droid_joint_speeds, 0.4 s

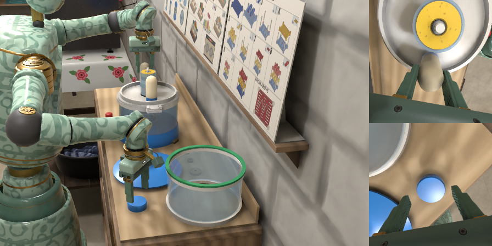R joints 100 96 -101 117 112 -93 -92, 363 -481 64, 1 1 -100, -64 -77 -1, 71. L joints 105 19 -72 99 149 -139 -141, 470 51 248, 0 0 -100, -100 10 0, 39. Torso joints 243. Base. Camera 222 -1633 848, 21 87 -44, 97 -23 2

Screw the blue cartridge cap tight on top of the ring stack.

[0.00, 0.00, 0.00, 0.00, 0.00, 0.00, 0.00, 0.35, -0.03, -0.02, 0.04, 0.00, 0.04, -0.10, -0.24, 0.69, 0.000, 0.000, 0.000, 0.000]
